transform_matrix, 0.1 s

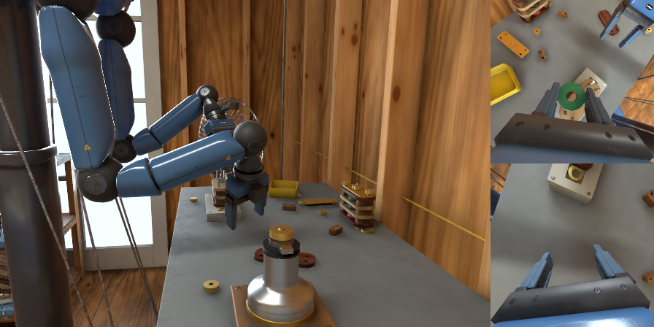R 428 -129 922, 1 39 -92, 86 46 20, 78. L 419 130 1026, 30 -48 -82, -85 -53 0, 48. Base. Camera 312 -972 1227, 13 97 -20, 99 -14 0
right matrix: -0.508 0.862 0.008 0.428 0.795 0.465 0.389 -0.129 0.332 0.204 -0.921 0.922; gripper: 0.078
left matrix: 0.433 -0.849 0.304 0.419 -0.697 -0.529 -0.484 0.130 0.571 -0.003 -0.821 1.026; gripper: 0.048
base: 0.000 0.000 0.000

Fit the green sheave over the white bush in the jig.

right matrix: -0.507 0.862 0.008 0.428 0.795 0.465 0.389 -0.129 0.331 0.204 -0.921 0.922
left matrix: 0.408 -0.867 0.287 0.394 -0.712 -0.499 -0.494 0.119 0.571 -0.002 -0.821 1.026; gripper: 0.035
